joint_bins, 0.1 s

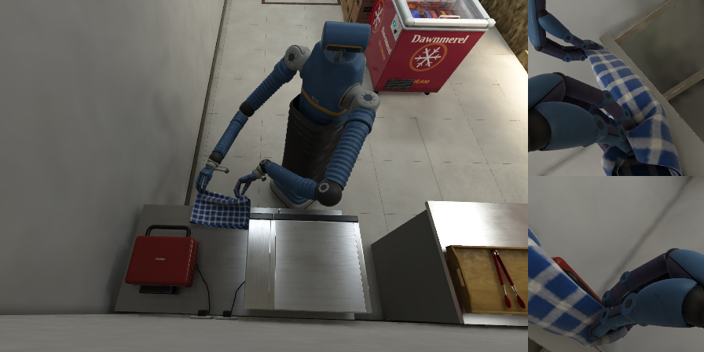R joints 29 24 -36 85 -165 -9 -160, 886 -78 927, 78 50 -38, 30 23 93, 1, tips 15 28 145, 22 45 143, 5 43 143, -11 42 138. L joints 86 28 -124 112 -11 -88 40, 734 108 928, 76 61 -21, -63 78 -3, 0, tips 13 -40 144, 26 -51 143, 5 -54 145, -11 -51 139. Torso joints 463. Camera 1007 640 2267, -30 -37 -88, -77 64 0

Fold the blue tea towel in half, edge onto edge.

128 128 128 128 128 128 128 0 128 128 128 128 128 128 128 128 128 128 128 128 128 128 128 129 127 128 128 114 128 132 127 128 122 128 128 130 126 128 122 127 128
